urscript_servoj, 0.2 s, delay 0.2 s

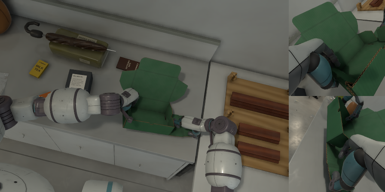R joints -1 51 12 93 93 -77 -73, 475 -518 58, 5 10 -99, 43 90 11, 29, tips 24 24 133, 24 92 135, 9 54 93. L joints 61 12 -78 106 24 -80 57, 542 -231 133, 0 -2 -100, -88 48 -1, 37, tips 5 -27 153, 30 -80 154, 8 -89 156. Torso joints 560. Base. Camera 31 -229 1342, 43 -5 -90, 7 -99 9
servoj([-0.0152, 0.8914, 0.2033, 1.6300, 1.6175, -1.3445, -1.2796]) # right
rq_move(194) # right
set_thumb([0.024, 0.024, 0.133]) # right
set_index([0.024, 0.092, 0.135]) # right
set_middle([0.009, 0.054, 0.093]) # right
servoj([1.0603, 0.2148, -1.3606, 1.8471, 0.4140, -1.3981, 1.0001]) # left
rq_move(176) # left
set_thumb([0.005, -0.027, 0.153]) # left
set_index([0.030, -0.080, 0.154]) # left
set_middle([0.008, -0.089, 0.156]) # left
set_torso([0.560])
set_base([0.000, 0.000, 0.0000])

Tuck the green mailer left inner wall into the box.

servoj([-0.0163, 0.8888, 0.2060, 1.6291, 1.6190, -1.3422, -1.2816]) # right
rq_move(192) # right
set_thumb([0.026, 0.023, 0.134]) # right
set_middle([0.009, 0.054, 0.092]) # right
servoj([1.0491, 0.2201, -1.3943, 1.8135, 0.3975, -1.3540, 0.9944]) # left
rq_move(205) # left
set_thumb([0.022, -0.040, 0.152]) # left
set_index([0.030, -0.081, 0.154]) # left
set_middle([0.006, -0.081, 0.154]) # left
set_base([0.000, 0.000, -0.0003])
